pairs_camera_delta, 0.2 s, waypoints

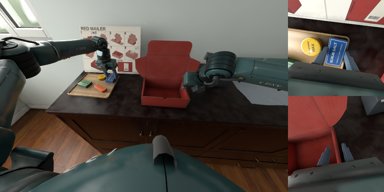R 218 -44 470, 5 18 98, 100 7 -6, 36. L -216 -129 640, 3 62 78, 98 13 -15, 51. Base. Head 9 46. Camera 400, 0 -70 -72

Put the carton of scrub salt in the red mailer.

R: position x=+13 y=-3 z=-2 rotation rx=-4.6 ry=-2.3 rz=+7.1 grip=+19 | L: position x=+3 y=-35 z=-43 rotation rx=+0.2 ry=+0.0 rz=+0.0 grip=-3 | base forward=+0 left=+0 turn_left=+0.0 | head pan=+0.2 tilt=-0.1
